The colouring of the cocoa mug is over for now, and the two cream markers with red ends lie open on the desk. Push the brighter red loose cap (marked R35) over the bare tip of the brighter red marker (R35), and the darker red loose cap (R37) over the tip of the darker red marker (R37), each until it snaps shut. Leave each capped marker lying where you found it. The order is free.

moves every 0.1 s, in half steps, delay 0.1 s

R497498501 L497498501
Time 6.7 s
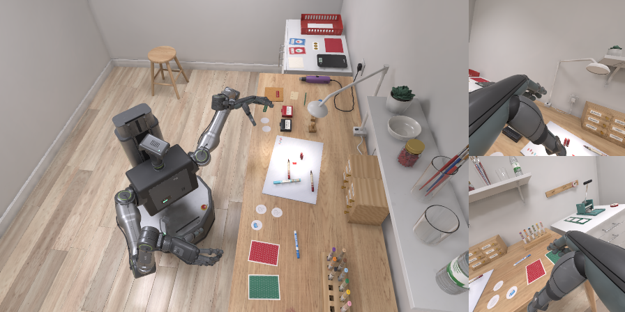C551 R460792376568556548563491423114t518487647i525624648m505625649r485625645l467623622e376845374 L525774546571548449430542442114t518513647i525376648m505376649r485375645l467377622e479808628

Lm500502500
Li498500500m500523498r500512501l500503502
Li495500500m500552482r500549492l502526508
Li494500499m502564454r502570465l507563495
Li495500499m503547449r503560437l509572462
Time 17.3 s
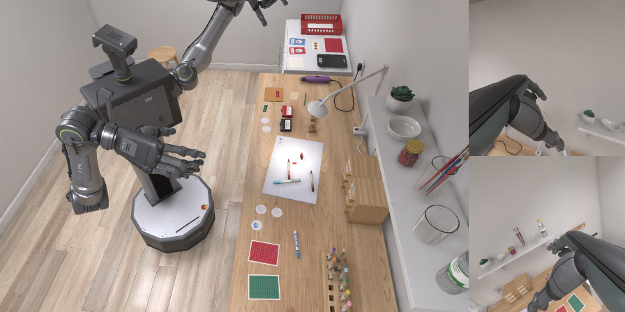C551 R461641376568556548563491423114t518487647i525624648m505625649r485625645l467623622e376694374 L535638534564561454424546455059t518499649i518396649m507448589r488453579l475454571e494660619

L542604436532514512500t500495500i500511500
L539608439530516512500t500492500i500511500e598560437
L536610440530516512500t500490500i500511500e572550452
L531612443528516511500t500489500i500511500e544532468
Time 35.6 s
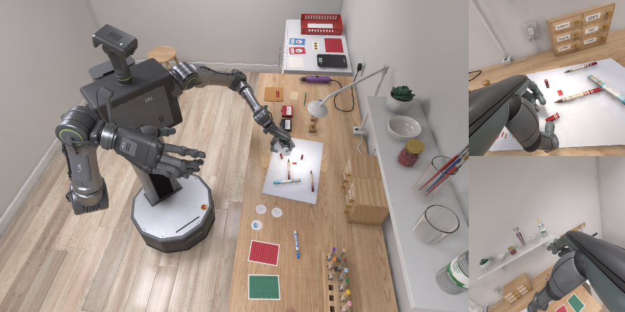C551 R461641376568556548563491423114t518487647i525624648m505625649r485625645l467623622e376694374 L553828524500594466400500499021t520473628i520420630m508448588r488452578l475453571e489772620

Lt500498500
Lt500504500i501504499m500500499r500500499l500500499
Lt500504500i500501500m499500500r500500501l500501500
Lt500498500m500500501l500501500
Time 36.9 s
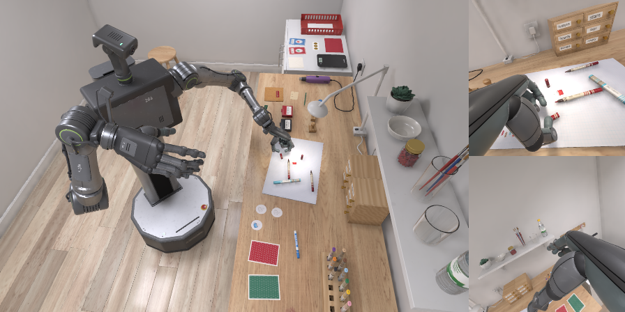C551 R461641376568556548563491423114t518487647i525624648m505625649r485625645l467623622e376694374 L552829524501594466400500496013t521466628i521422629m507448588r488452579l474453571e488773620

L496502499500494500500
L496502501
L496502501500494500500
L496502501500494500500
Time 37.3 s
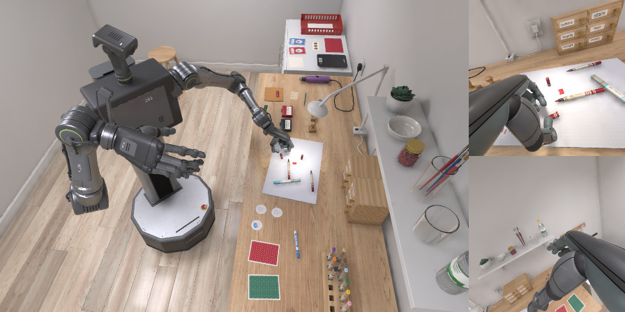C551 R461641376568556548563491423114t518487647i525624648m505625649r485625645l467623622e376694374 L552829524502594466400500493013t520466628i521422629m507448588r488452579l474453571e487775619

hold
hold
hold
L497502501
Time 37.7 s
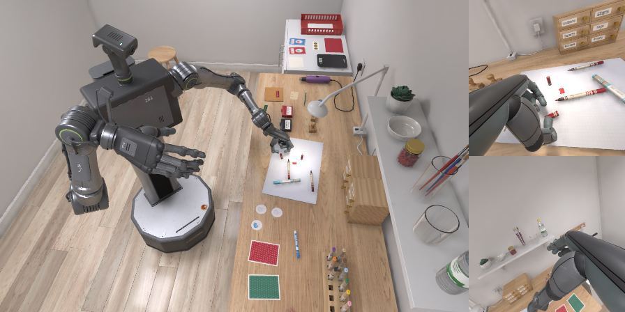C551 R461641376568556548563491423114t518487647i525624648m505625649r485625645l467623622e376694374 L552830524503594466400500491013t520466628i521422629m507448588r488452579l474453571e487776618

L497508501
L497514501501498498500
L498520499
L496524499
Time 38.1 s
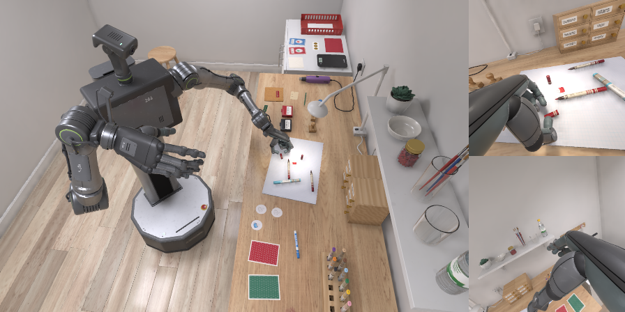C551 R461641376568556548563491423114t518487647i525624648m505625649r485625645l467623622e376694374 L552832524504594466400500490013t520466628i521422629m507448588r488452579l474453571e485779617

L496524499
L497520501
L497514501498500499500
hold
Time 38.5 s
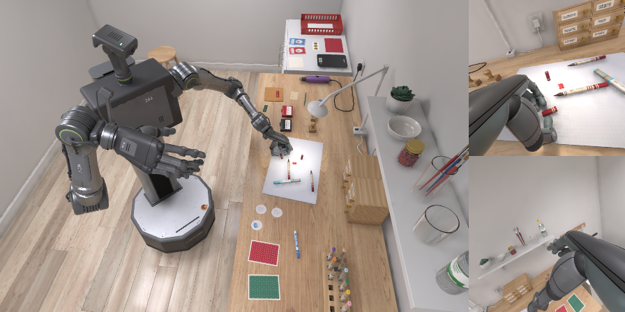C551 R461641376568556548563491423114t518487647i525624648m505625649r485625645l467623622e376694374 L552837524504594466401500490013t520466628i521422629m507448588r488452579l474453571e482782616

L497502501
hold
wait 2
Lt500497500i500503500
Lt500495500i500504500
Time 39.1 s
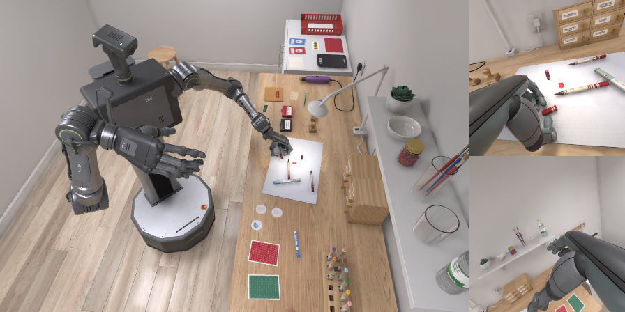C551 R461641376568556548563491423114t518487647i525624648m505625649r485625645l467623622e376694374 L552837524504594466401500490013t520466628i521422629m507448588r488452579l474453571e482782616

Li500504500
Li500505500
Li500505500
hold
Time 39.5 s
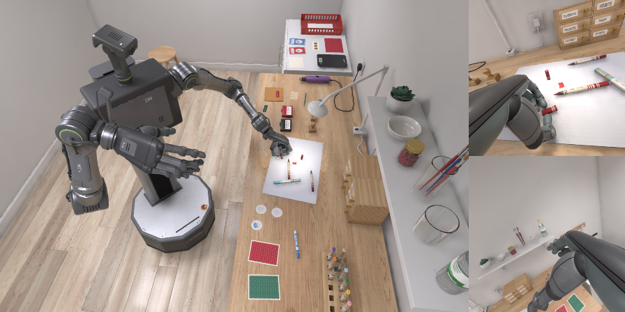C551 R461641376568556548563491423114t518487647i525624648m505625649r485625645l467623622e376694374 L552837524504594466401500490005t521461628i521428630m507448588r488452579l474453571e482782616

Lt500498500i501505500
Li500505500
Lt500497500i500505500
Lt500496500i500505500
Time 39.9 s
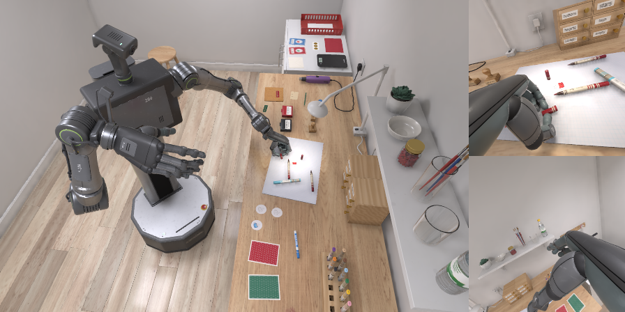C551 R461641376568556548563491423114t518487647i525624648m505625649r485625645l467623622e376694374 L552837524504594466401500490001t521460628i522433630m507448588r488452579l474453571e482782616

Lt500501500i500501499
Lt501498499i501503498m500500499r500500499l501500499
Lt501496498i501505497m500500496r500500496l501500497
Lt501494497i501505497
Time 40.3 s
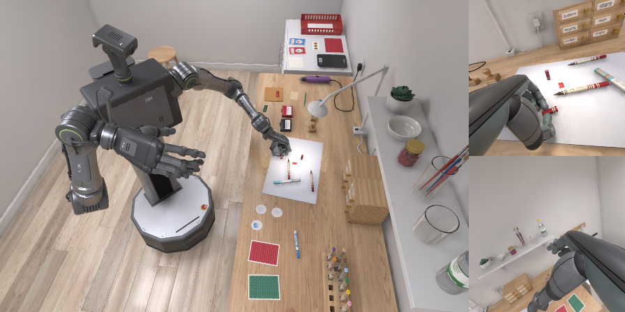C551 R461641376568556548563491423114t518487647i525624648m505625649r485625645l467623622e376694374 L552837524504594466401500490000t521459628i522434629m507448586r488452577l475453570e482782616

L498494499t500493497i501506497m500500496r500500496l501500497
L498490499503502499500m500500496r500500497l501500497
L500484500506504500500i501505498m500500496r500500497
L506480500513508500500m500500496r500500497l500500497
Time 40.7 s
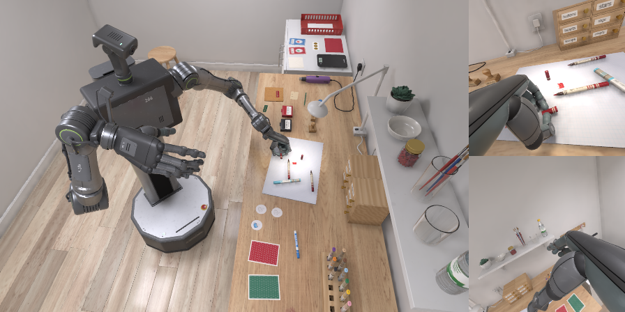C551 R461641376568556548563491423114t518487647i525624648m505625649r485625645l467623622e376694374 L552836524504594467400501491000t520458627i522435629m508448581r489452573l475453566e483782616

L514478502516512501500m500500496r499499497l500500497
L522480503521514500500r499499497
L530482505523516501500m500499497r500499497l500499498
L538484506527518500500
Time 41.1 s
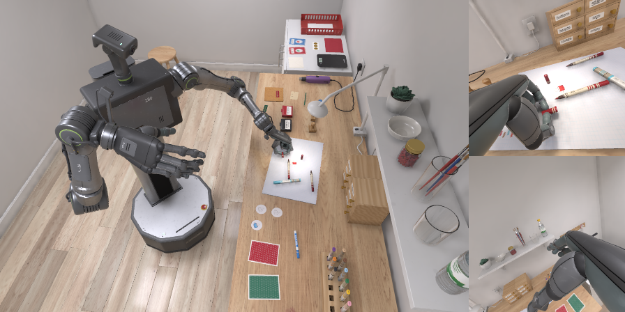C551 R461641376568556548563491423114t518487647i525624648m505625649r485625645l467623622e376694374 L555833524501597478400501498000t520458627i522434630m508448577r488451569l475453563e488779614

L540486507527518500500m500499498r500499498l500499498
L535490507523516499500
L525492506517512499500
Lm500499499r499498499l500499499
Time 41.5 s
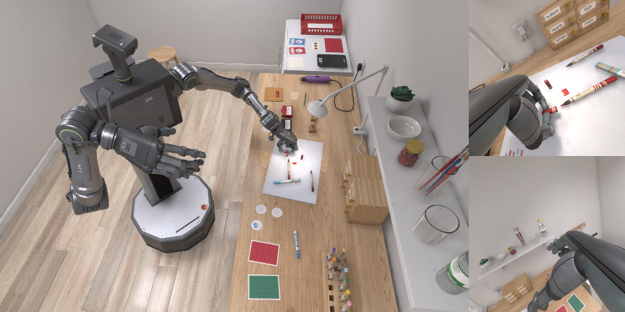C551 R461641376568556548563491423114t518487647i525624648m505625649r485625645l467623622e376694374 L561832526500600490400500508000t520458627i522434630m508447575r488451568l474452561e493777611

hold
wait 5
L498498499
hold
hold
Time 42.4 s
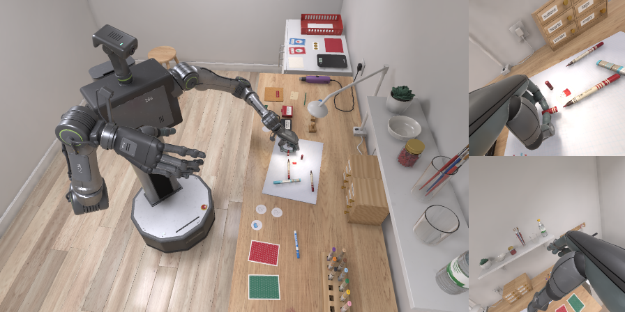C551 R461641376568556548563491423114t518487647i525624648m505625649r485625645l467623622e376694374 L563832526500600493400500509000t520458627i522434630m508446574r488449567l474451560e495777609

L499506496496498499500t502495498
L500514494492496499500
L501518492489496501500
L499514489490498499500
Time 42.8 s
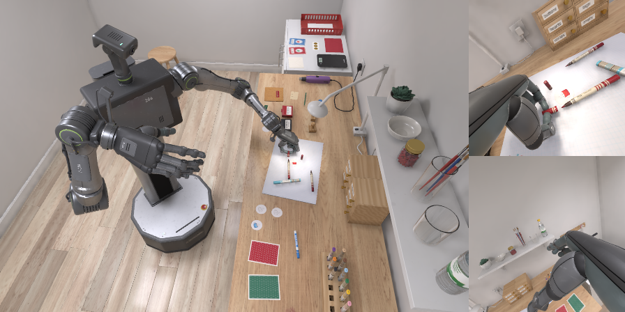C551 R461641376568556548563491423114t518487647i525624648m505625649r485625645l467623622e376694374 L563834525500599490400500508000t521458627i522435630m508446574r488449567l474451560e493779609

L498510487492498499500
L497504484494500500500
L495500482494500500500
L496498480
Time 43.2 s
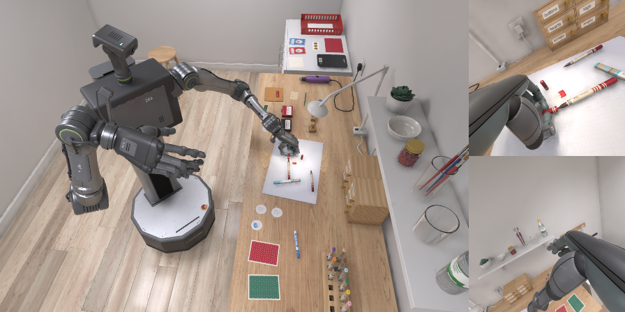C551 R461641376568556548563491423114t518487647i525624648m505625649r485625645l467623622e376694374 L563836522499599485400500507000t521458627i522435630m508446574r488449567l474451560e492781608

L495498482496500499500
L497498484
L497494491496500501500
L497488495
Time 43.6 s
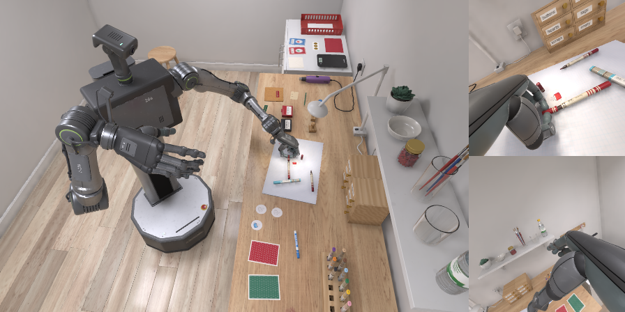C551 R461641376568556548563491423114t518487647i525624648m505625649r485625645l467623622e376694374 L563836519499599483400501507000t521458627i522435630m508446574r488449567l474451560e492782606

L497474497504500499500
L498460493515500499500
L502446486528504497500
L507438479537508495500
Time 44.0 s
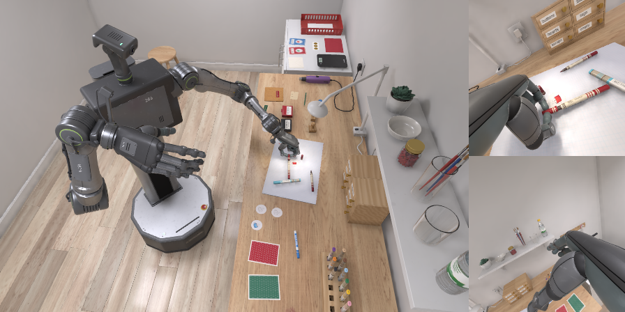C551 R461641376568556548563491423114t518487647i525624648m505625649r485625645l467623622e376694374 L563832519500599487400501507000t521458627i522435630m508446574r488449567l474451560e494781605

L506438475542510495500
L505440472544510495500
L504442468546510494500
L503446465546510494500
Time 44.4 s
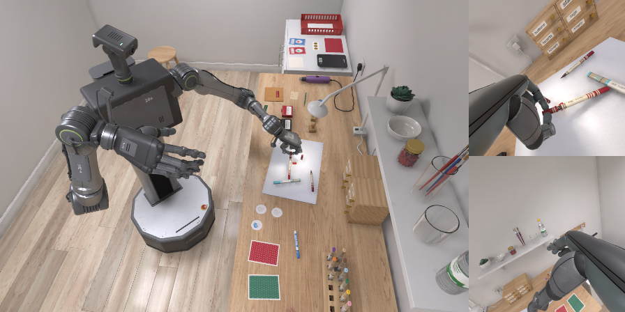C551 R461641376568556548563491423114t518487647i525624648m505625649r485625645l467623622e376694374 L564821515504599514401502514000t521458627i522435630m508446574r488449567l474451560e501785589

L502448463547510492500
L498452460545510491500
L497454457545510491500
L496458455545510491500
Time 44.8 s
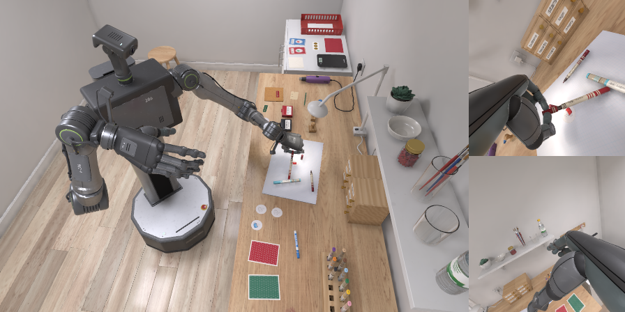C551 R461641376568556548563491423114t518487647i525624648m505625649r485625645l467623622e376693374 L565813510510593536402502520000t522458627i522435630m508446574r488449567l474451560e502790574

L493460451545508489500
L491464451545508489500
L487468448546510488500
L487470448544510487500
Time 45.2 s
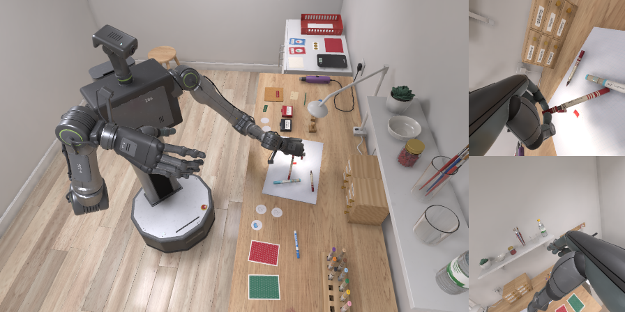C551 R461641376568556548563491423114t518487647i525624648m505625649r485625645l467623622e376693374 L565806503517580558403502525000t522458627i522435630m508446574r488449567l474451560e498797552

L486476447545510485500
L483478448545508485500
L481484448545508485500
L481486448545510485500
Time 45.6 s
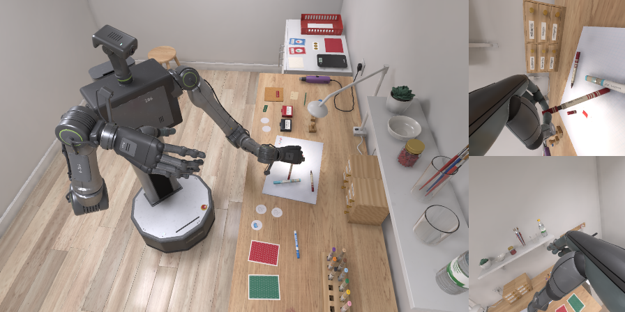C551 R461641376568556548563491423114t518487647i525624648m505625649r485625645l467623622e376693374 L563802495526561575405503531000t522458627i522435630m508446574r488449567l474451560e489801533

L481490450543510484500
L480492452541510484500
L484494465529506488500
hold
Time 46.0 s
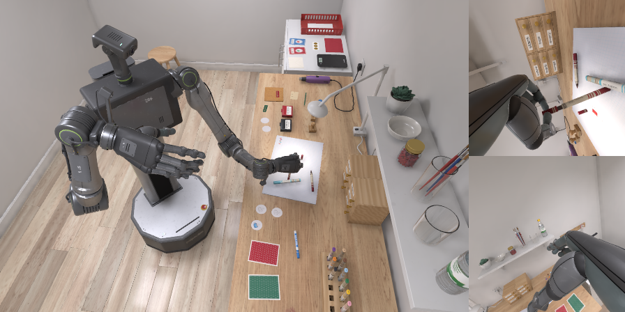C551 R461641376568556548563491423114t518487647i525624648m505625649r485625645l467623622e376693374 L561799487535538586407503536000t522458627i522435630m508446574r488449567l474451560e479804520

hold
hold
hold
hold
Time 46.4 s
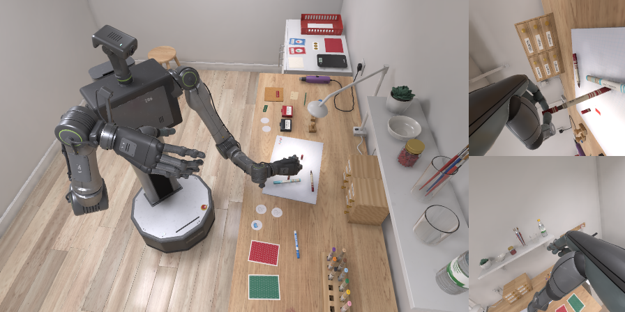C551 R461641376568556548563491423114t518487647i525624648m505625649r485625645l467623622e376693374 L560799486536534587407503537000t522458627i522435630m508446574r488449567l474451560e476805518

hold
L499498510t500493497i501507496
L501500517502500501500t500491497i501508496
L499502516
L499504508t501491496i502509495
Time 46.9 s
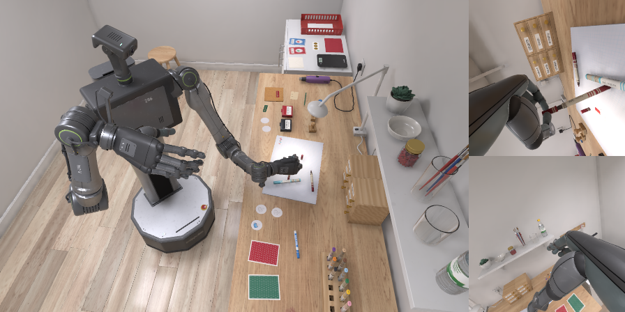C551 R460641376568556548563491423114t518487647i525624648m505625649r485625645l467623622e376693374 L560799487536534587407502537000t521458627i522435630m508446574r488449567l474451560e476805519

L496506499t501493497i501508496
L496510494t501496498i501505497r500499499
L493512489t501495498i501506497
L494514487t502494497i501507496
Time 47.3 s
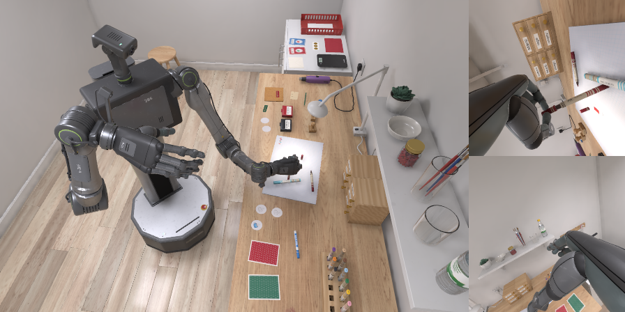C551 R460641376568556548563491423114t518487647i525624648m505625649r485625645l467623622e376693374 L560801487536534587407502537000t521458628i522434630m508446574r488448566l474451560e475806519

L494510487t501494498i501506497
L495508490t501496499i501504498
L496506494m500500501r500501500l500500501
L496506499t501495498i501505497
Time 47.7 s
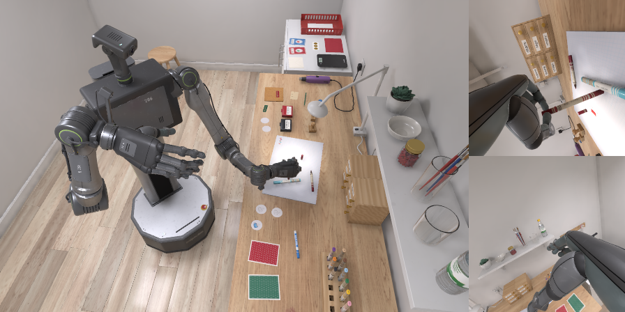C551 R460641376568556548563491423114t518487647i525624648m505625649r485625645l467623622e376693374 L559802485536534587407502537000t520458628i522434630m508446574r488448566l474451560e474806517

Lt502494497i501506497
Lt502493497i501507496
L499494502t502492497i502508496r500499500
L499486502t502491496i502509495
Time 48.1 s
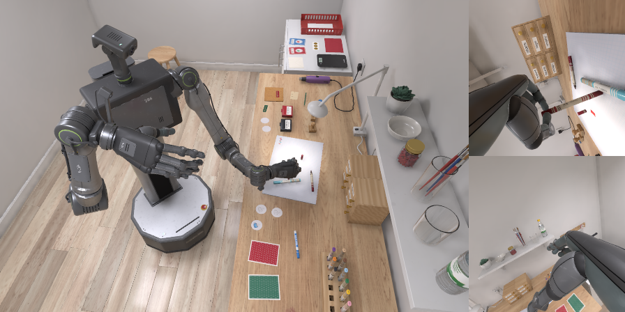C551 R460641376568556548563491423114t518487647i525624648m505625649r485625645l467623622e376693374 L559802484536534587407502537000t520458628i522435630m508446575r488449567l473451561e474806517

Lm500500499
Lt501492497i501508496l501500500
Lt501495498i501505498r500500499
Lt500496498i500504498
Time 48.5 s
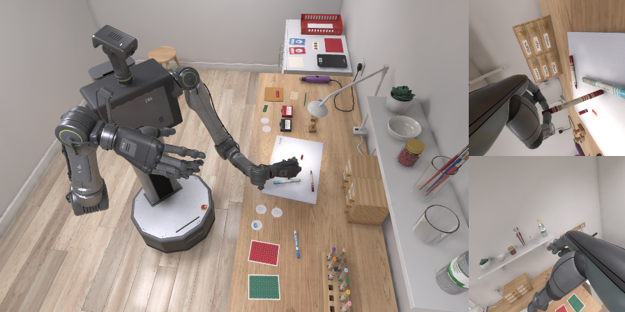C551 R461641376568556548563491423114t518487647i525624648m505625649r485625645l467623622e376693374 L559801484536534587407502537000t521457628i523435630m508446574r488448567l474450561e474805517

Lm500500501
L499496502r500500501
Lt501496498
hold
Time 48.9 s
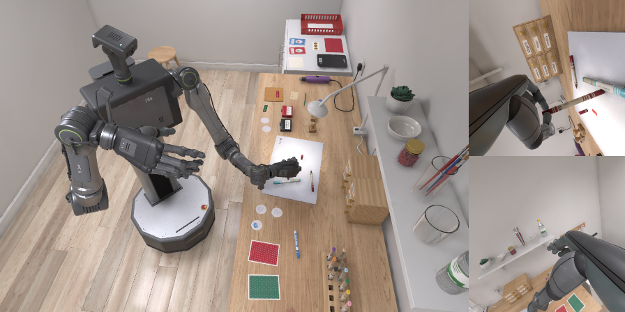C551 R461641376568556548563491423114t518487647i525624648m505625649r485625645l467623622e376693374 L559801485536534587407502537000t521458628i522434630m508446575r488449567l474451561e474805517

L499496504
hold
hold
hold
